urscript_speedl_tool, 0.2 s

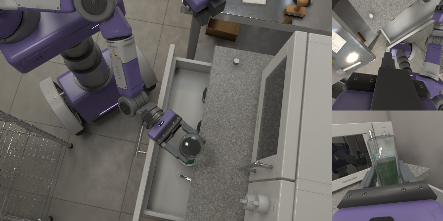R 70 805 105, 75 -17 -64, -65 4 -76, 60. L 89 669 417, 0 100 0, -83 0 -56, 0. Camera 1040, 0 97 26, 100 0 0

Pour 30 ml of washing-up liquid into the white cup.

speedl(in_tool([0.001, -0.004, 0.001, 0.01, 0.00, -0.03]), a=5) # right
rq_move(119) # right
speedl(in_tool([0.000, 0.000, 0.000, 0.00, 0.00, 0.00]), a=5) # left
rq_move(255) # left
